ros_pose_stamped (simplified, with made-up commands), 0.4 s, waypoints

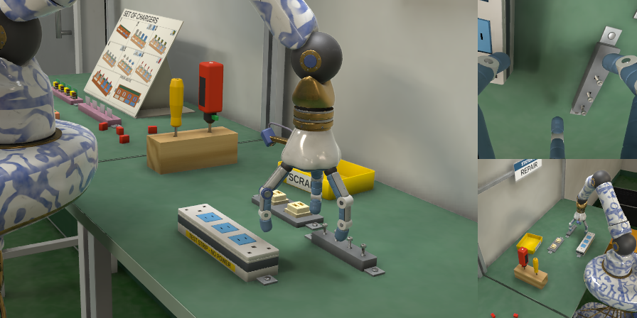R 245 -456 66, 0 0 -100, 75 -67 0, 111, tips 0 -65 147, 54 32 147, -54 32 146. Base. Camera -674 -937 467, 80 53 -28, 56 -83 3
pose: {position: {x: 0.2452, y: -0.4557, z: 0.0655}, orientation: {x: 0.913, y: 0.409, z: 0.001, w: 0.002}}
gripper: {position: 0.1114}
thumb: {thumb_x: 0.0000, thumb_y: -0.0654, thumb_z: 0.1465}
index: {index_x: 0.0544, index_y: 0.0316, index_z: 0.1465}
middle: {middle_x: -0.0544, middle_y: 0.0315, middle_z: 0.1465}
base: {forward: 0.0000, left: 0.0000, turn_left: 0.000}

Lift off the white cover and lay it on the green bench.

pose: {position: {x: 0.2119, y: -0.3685, z: 0.0669}, orientation: {x: 0.860, y: 0.511, z: 0.002, w: -0.006}}
gripper: {position: 0.0921}
thumb: {thumb_x: 0.0000, thumb_y: -0.0541, thumb_z: 0.1467}
index: {index_x: 0.0456, index_y: 0.0262, index_z: 0.1467}
middle: {middle_x: -0.0456, middle_y: 0.0262, middle_z: 0.1466}
